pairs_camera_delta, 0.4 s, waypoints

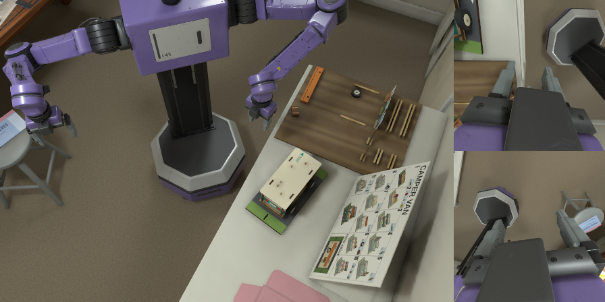R -540 -47 1270, 3 49 87, -96 25 -11, 94. L 115 -103 1398, 3 50 87, -78 -53 33, 50. Base. Camera 1298, -3 -49 -87

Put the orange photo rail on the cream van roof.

R: position x=+0 y=+0 z=+0 rotation rx=+0.0 ry=+0.0 rz=+0.0 | L: position x=+67 y=-27 z=+22 rotation rx=-0.7 ry=-20.7 rz=-36.2 | base forward=+0 left=+0 turn_left=+0.0
